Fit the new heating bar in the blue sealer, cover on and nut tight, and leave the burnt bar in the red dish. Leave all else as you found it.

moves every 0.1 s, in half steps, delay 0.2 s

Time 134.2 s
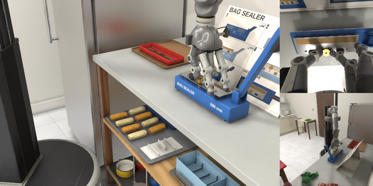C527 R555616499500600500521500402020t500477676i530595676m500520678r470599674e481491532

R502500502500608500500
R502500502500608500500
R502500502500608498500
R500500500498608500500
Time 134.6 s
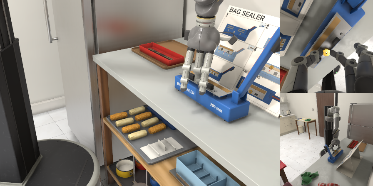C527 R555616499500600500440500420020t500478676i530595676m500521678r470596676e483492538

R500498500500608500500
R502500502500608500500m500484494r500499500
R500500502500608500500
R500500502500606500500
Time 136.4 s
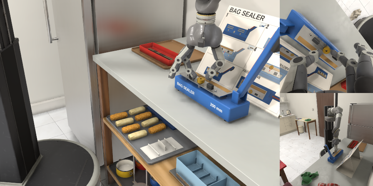C527 R555613499500600500402500518030t500473676i530599675m500526679r470599675e485493546

R500498500500392500500i500513491r500512490
R500498500500392500500i500509493r500505496
R500500500500392500500r500509492
R500500498500392500500r500508493
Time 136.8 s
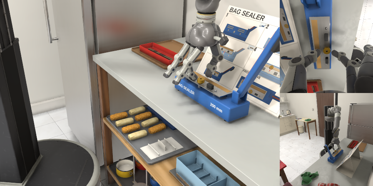C527 R555613499500600500421500439034t500470676i530621660m500527679r470617663e483490540

R500500500500392500500r500505496
R500500500500392500500i500501499
R500500500500390500500
R500500500500392500500
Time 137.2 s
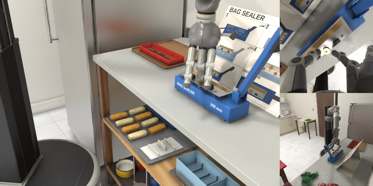C527 R555613499500600500493500400034t500470676i530624658m500527679r470624657e481488534

R500500500500394500500
R500500500502394502500
R500500500500396502500
R500500500500398500500
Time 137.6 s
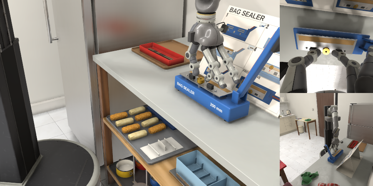C527 R555613499500600500570499429034t500470676i530624657m500527679r470625657e479488528

R500498502500396500500
R498500500500396500500
R500500500500398500500
R500500500500398500500
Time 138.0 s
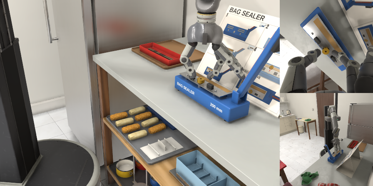C527 R555613499500600500600500503034t500470676i530624657m500527679r470625657e477488523

R500500500500398500500
R498500502500396500500
R498500500500398500500
R500502500500408500500e493512480
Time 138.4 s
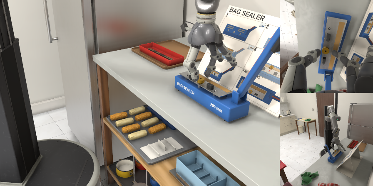C527 R555613499500600500567500574034t500470676i530624657m500527679r470625657e475489518

R500508500500424500500
R500512500500448500500
R500512500500474500500
R500508500500490500500
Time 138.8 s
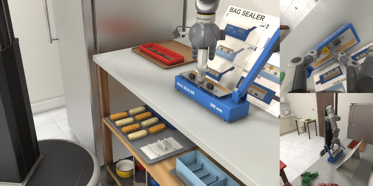C527 R555614499500600500508500600034t500470676i530624657m500527679r470625657e473492515

R500504500
hold
hold
Rt500505500m500495500
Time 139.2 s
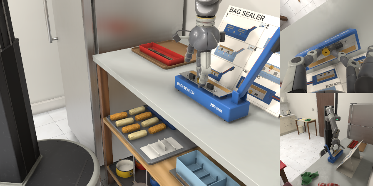C527 R555616499500600500500500600034t500470676i530624657m500527679r470625657e474493515

R500500500500502500500t500506500m500494500
Rt500506500m500494500
R500500500500504500500t500506500m500494500
R500500500500508500500t500501499m500494499
R500500502500514500500t500503499m500496499
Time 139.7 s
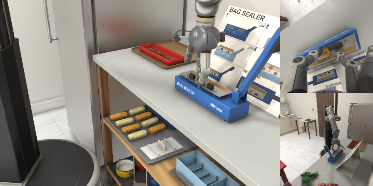C527 R555616499500600500501500600024t500475677i530624657m500522679r470625657e474493515

R500500502500538500500t500507497i500496503m500491496r500496503
R500500500500564500500t500511496i500493506m500486494r500493506
R500498500500584500500t500512496i500492506m500486494r500493506
R500498500500596500500i500492506r500492506
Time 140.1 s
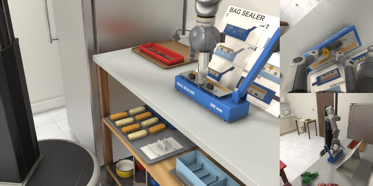C527 R555616499500600500524500597021t500475676i530622659m500520678r470622659e474492517

R500498500500602500500i500492506r500492506
R500498502500604500500i500492505m500486495r500492506
R500498502500604500500i500492505r500492505
R500498502500604500500i500492505r500492505e505496514
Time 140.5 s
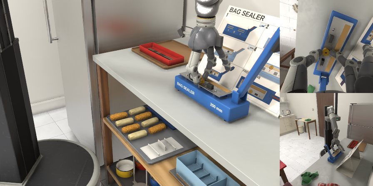C527 R555616499500600500584500555020t500476676i530613666m500519678r470613666e476491521

R500498502500604500500i500492505r500492505
R500498502500602500500i500492505r500492505
R500498502500602500500i500492504r500494503
R500498502500602498500
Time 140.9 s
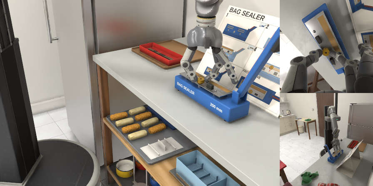C527 R555616499500600500597500477020t500476676i530603673m500520678r470604672e478491525

R502498504500602498500
R502498504500606500500i500498501r500497501
R502498504502608500500
R502500502500608500500
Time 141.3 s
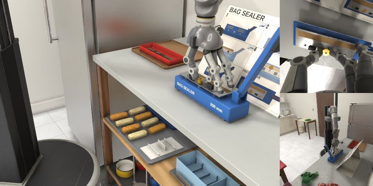C527 R555616498500600500551500414020t500476676i530596676m500520678r470598675e480490530

R502498502500608500500
R502498502500608498500
R502500502500608498500
R502498502500608500500
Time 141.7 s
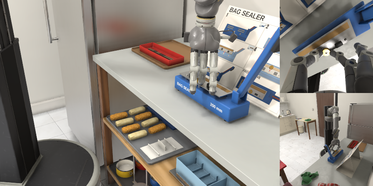C527 R554616499500600500469500405020t500477676i530595676m500520678r470596676e482491536

R502498502500608500500
R502498502500608500500
R502498502500608500500
R502498502500608500500
